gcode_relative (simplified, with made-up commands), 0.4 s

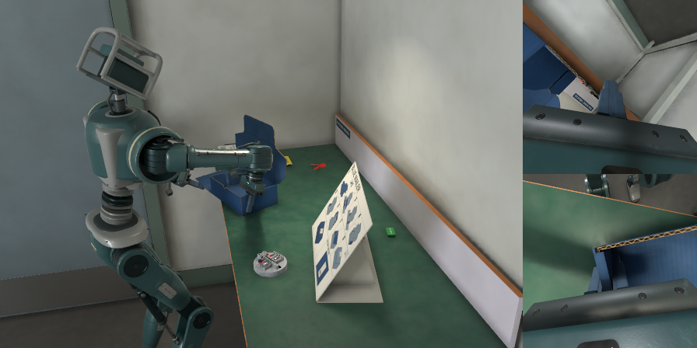R 416 -122 26, -31 0 -95, 3 100 -1, 9. L 407 243 -12, 76 -41 -50, 11 84 -52, 0. Base. Camera -457 -1549 944, 50 76 -42, 82 -57 -6

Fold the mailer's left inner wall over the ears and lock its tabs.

T1 G91 G1 X0.0 Y0.0 Z0.0 A0.0 B0.0 C0.0 S0.0
T2 G91 G1 X6.8 Y16.3 Z47.9 A-1.9 B7.2 C-0.9 S0.5
